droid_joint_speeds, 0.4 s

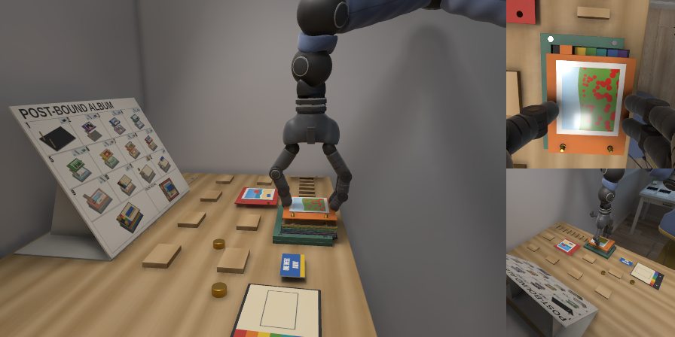R joints 124 52 -123 131 -74 13 -35, 571 -295 66, -2 -1 -100, -94 -34 2, 75, tips 0 -49 176, 15 49 178, -15 49 178. Torso joints 594. Base. Camera 347 365 295, 46 -85 -23, -88 -48 -1

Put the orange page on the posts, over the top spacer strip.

[-0.04, 0.00, -0.01, 0.00, 0.02, -0.05, 0.00, 0.60, 0.000, 0.000, 0.000, 0.000, 0.000, 0.000, 0.000, 0.000, 0.000, 0.000, 0.000, 0.000, 0.000]
